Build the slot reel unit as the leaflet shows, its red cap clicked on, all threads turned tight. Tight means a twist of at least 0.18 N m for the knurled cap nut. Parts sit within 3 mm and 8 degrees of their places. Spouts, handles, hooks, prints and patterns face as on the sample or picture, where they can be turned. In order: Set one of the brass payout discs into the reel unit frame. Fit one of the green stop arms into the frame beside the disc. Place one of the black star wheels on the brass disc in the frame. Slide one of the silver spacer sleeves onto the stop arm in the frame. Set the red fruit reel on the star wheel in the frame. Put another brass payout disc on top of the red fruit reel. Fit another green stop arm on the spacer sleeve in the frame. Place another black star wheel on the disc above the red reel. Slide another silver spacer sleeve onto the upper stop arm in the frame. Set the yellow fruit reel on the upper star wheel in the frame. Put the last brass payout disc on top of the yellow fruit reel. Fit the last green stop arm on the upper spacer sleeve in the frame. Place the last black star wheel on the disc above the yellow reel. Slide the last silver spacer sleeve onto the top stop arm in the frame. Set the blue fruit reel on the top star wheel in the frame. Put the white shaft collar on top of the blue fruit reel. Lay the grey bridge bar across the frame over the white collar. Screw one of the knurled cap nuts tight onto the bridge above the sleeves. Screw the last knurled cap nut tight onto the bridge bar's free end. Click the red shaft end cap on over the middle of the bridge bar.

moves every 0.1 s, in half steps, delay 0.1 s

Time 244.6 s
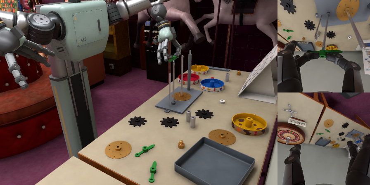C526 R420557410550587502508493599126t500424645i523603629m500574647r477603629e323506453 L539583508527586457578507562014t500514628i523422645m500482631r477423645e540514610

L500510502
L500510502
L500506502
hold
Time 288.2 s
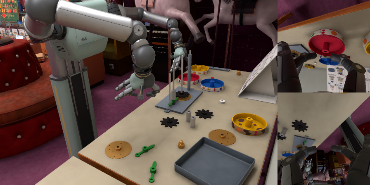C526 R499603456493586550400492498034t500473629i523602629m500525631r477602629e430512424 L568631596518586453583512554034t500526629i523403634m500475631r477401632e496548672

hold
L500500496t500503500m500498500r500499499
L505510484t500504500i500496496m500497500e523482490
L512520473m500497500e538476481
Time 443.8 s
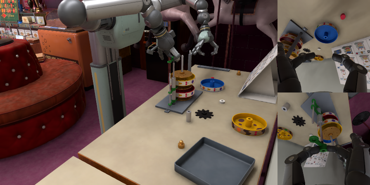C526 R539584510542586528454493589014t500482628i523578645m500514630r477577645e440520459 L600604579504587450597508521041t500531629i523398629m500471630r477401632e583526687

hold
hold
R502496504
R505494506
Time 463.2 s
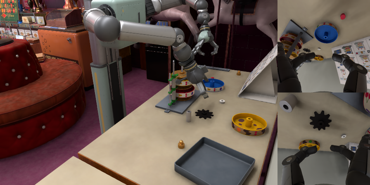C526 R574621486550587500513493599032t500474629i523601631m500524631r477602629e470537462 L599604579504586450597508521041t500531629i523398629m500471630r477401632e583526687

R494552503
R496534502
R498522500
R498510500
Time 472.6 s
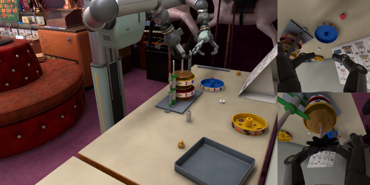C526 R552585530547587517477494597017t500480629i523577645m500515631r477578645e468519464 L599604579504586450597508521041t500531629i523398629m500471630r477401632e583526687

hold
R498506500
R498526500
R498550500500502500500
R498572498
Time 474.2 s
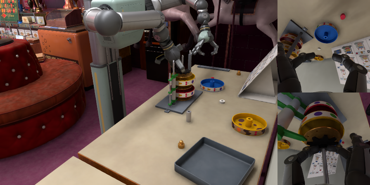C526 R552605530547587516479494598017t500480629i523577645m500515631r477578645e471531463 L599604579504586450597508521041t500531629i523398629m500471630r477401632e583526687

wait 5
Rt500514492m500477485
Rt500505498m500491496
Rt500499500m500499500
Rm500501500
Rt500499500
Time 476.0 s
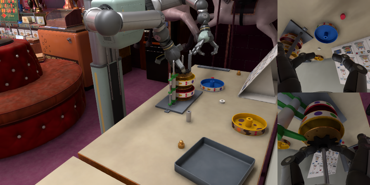C526 R552605530547587516479494598034t500473629i523593636m500526631r477596634e471531463 L599604579504586450597508521041t500531629i523398629m500471630r477401632e583526687

Rr500504497
Ri500504497r500503498
Ri500503498
R496496500
R496486500
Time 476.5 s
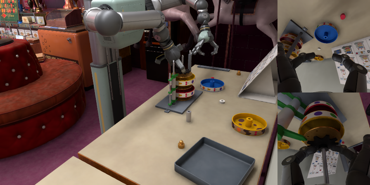C526 R552605530547587516479494598034t500473629i523602630m500525631r477603629e471531463 L599604579504586450597508521041t500531629i523398629m500471630r477401632e583526687

R498470500
R498448500
R498430500
R498422502
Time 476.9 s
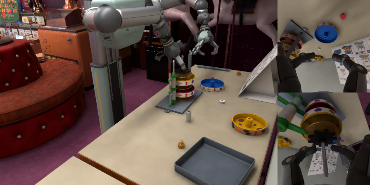C526 R552598530547587516479494598034t500473629i523602629m500525631r477603629e470527463 L600604579504586450597508521041t500531629i523398629m500471630r477401632e583526687

R498420500502500500500
R499432492e486464503
R501452482e482470501
R501474460e472492494
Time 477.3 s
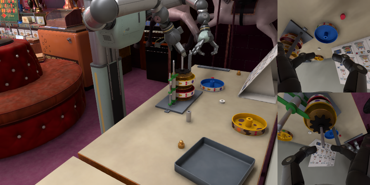C526 R552582529547587516479493597034t500473629i523602629m500525631r477603629e468518464 L599604579504586450597508521041t500531629i523398629m500471630r477401632e583526687

R503490436
R505498414
R504502402
R505502392
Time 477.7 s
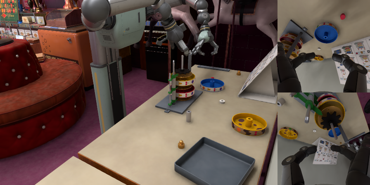C526 R553579516547587516479493597034t500473629i523602629m500525631r477603629e460519461 L600604579504586450597508521041t500531629i523398629m500471630r477401632e583526687

R507500392
R507500390
R507502394e478504496
R504512400498498498500e488504499
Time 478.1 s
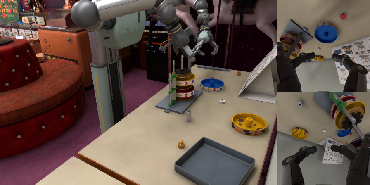C526 R556579492547587516479493597034t500473629i523602629m500525631r477603629e451523459 L599604579504586450597508521041t500531629i523398629m500471630r477401632e583526687

R502524406498494498500
R498548426500488500500
R494570455500482500500
R490586481500478498500
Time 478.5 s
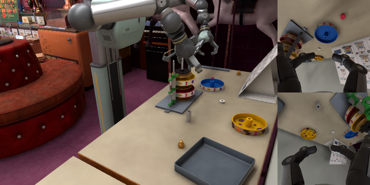C526 R557585472546587519473493596034t500473629i523602629m500525631r477603629e449525459 L599603579504586450597508521041t500531629i523398629m500471630r477401632e583526687

R484598499500474500500
R483604509500472500500
R483604511500474498500e514534501
R485598509500476498500
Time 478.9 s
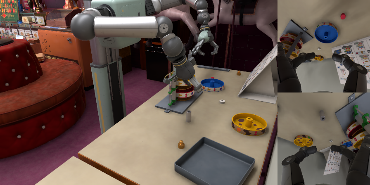C526 R555606470542586528455493589034t500473629i523602629m500525631r477603629e450534458 L599603579504586450597508521041t500531629i523398629m500471630r477401632e583526687

R487588507500480500500
R492570505500488500500
R494552505500494500500
R496534502
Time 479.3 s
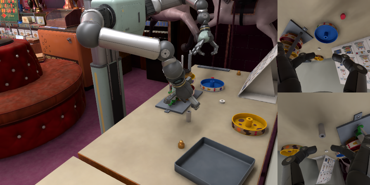C526 R553626472537586535442492581034t500473629i523602629m500525631r477603629e454540459 L599604579504587450597508521041t500531629i523398629m500471630r477401632e583526687

R496522502
R498510502
hold
hold
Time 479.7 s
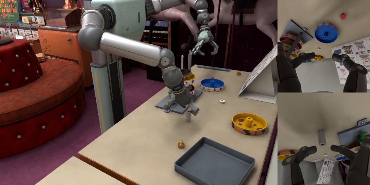C526 R552632472537586535442492581034t500473629i523602629m500525631r477603629e455543459 L599604579504586450597508521041t500531629i523398629m500471630r477401632e583526687

hold
hold
R500520500498500500500
R502542500498498500500
R500546500498498500500
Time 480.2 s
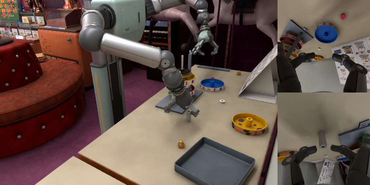C526 R552635472537586534442493581034t500473629i523602629m500525631r477603629e455544459 L599603579504586450597508521041t500531629i523398629m500471630r477401632e583526687

R500538500
R498522502
hold
R498496500
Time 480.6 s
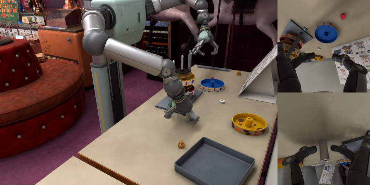C526 R553642472537587534441493581034t500473629i523602629m500525631r477603629e458548460 L599604579504587450597508521041t500531629i523398629m500471630r477401632e583526687

hold
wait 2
Rt500504500m500496500
R500496502t500505500m500495500
Rm500495500
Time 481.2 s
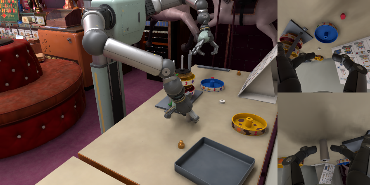C526 R553642472537587534441493581031t500475629i523602629m500523631r477603629e457548460 L599604579504586450597508521041t500531629i523398629m500471630r477401632e583526687

Rt500503500m500495500
Rt500503500m500495500
Rm500495500
Rt500503500m500495500
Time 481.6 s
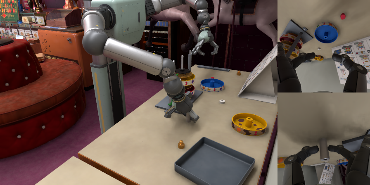C526 R553642472537587534441493581021t500479629i523602629m500517631r477603629e458548460 L599604579504586450597508521041t500531629i523398629m500471630r477401632e583526687

Rt500504500m500495500
Rt500501500m500499500
Rt500506496i500499501m500490494r500499501
Rt500512492i500496504m500480486r500496504
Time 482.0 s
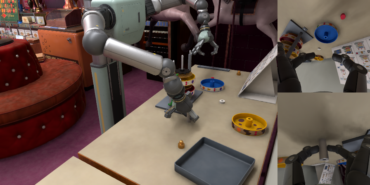C526 R553642472537587534441493581017t500480630i523602629m500515631r477603629e458548460 L599604579504586450597508521041t500531629i523398629m500471630r477401632e583526687

Rt500517488i500493506m500473479r500493506
Ri500493506m500475482r500493506
Rt500518489i500493505m500473481r500493505
Rt500517489i500493505r500493505
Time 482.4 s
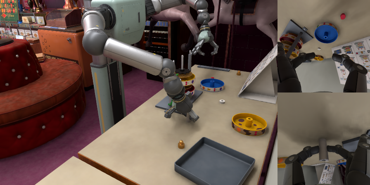C526 R553642472537587534441493581014t500482628i523596635m500514630r477596635e458548460 L599604579504586450597508521041t500531629i523398629m500471630r477401632e583526687

R498496502r500494504
R498486502i500493504r500493504
R500472500
R500454500i500494503r500494503
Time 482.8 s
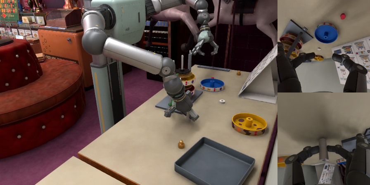C526 R553640472537587534441494581014t500482629i523588640m500513630r477588640e457547460 L599604579504586450597508521041t500531629i523398629m500471630r477401632e583526687

R498436498500502500500i500494503r500494503e492470495
R499418492500504500500i500494503r500494503e488460497
R499404490500506500500i500494503r500494503e486456499
R501394488502506500500
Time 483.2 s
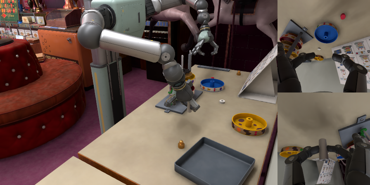C526 R553625470538587533443494582014t500482629i523581644m500513630r477581644e454541459 L599604579504586450597508521041t500531629i523398629m500471630r477401632e583526687

R499392486502506500500
R499390488500506500500
R499392492500508500500
R495396508500508500500
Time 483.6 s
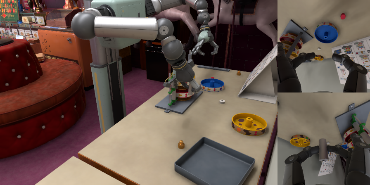C526 R553601467540586531447494585014t500482629i523578645m500513630r477578645e451532458 L599603579504586450597508521041t500531629i523398629m500471630r477401632e583526687

R487410531502508500500
R481420557502508500500e478472502
R473436578500506500500e474478502
R472450590500506500500e478484502
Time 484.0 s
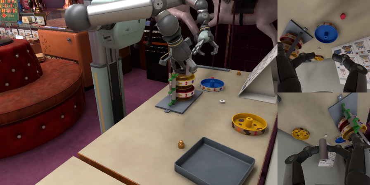C526 R550583476541586529453493588014t500482629i523578645m500513630r477578645e446525459 L599603579504586450597508521041t500531629i523398629m500471630r477401632e583526687

R470458596502506500500
R470464596502506500500
R470466594502506500500
R475472578500506500500
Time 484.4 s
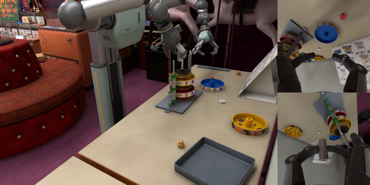C526 R543574496543586527457493590014t500482629i523578645m500513630r477578645e440522459 L599604579504586450597508521041t500531629i523398629m500471630r477401632e583526687

R481478565
R486492545502502500500
R490506525
R495506512
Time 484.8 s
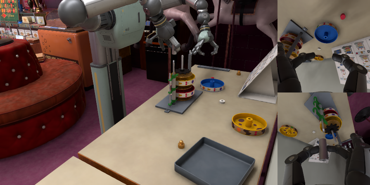C526 R539572509544586525460493591014t500482629i523578645m500513630r477578645e441520459 L599604579504586450597508521041t500531629i523398629m500471630r477401632e583526687

hold
hold
hold
R498508502
R498518502
